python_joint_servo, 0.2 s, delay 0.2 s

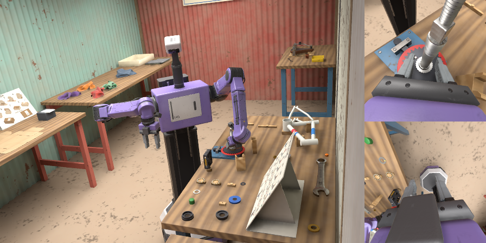R joints 117 63 80 107 -31 -123 124, 470 -280 222, 0 0 -100, -61 -80 0, 51. L joints 128 3 12 96 25 -99 41, 358 194 57, -76 3 -64, 4 100 0, 53. Torso joints 683. Base. Camera 2061 -484 933, -91 21 -35, 27 95 -13
right.servo_j([2.044, 1.092, 1.388, 1.863, -0.547, -2.153, 2.172])
right.gripper.move(0.051)
left.servo_j([2.226, 0.059, 0.208, 1.673, 0.433, -1.736, 0.724])
left.gripper.move(0.053)
torso.move(0.683)
base.move(0.000, 0.000, 0.000)

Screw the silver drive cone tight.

right.servo_j([2.045, 1.091, 1.388, 1.863, -0.546, -2.153, 2.174])
left.servo_j([2.229, 0.068, 0.202, 1.679, 0.439, -1.728, 0.728])
left.gripper.move(0.000)
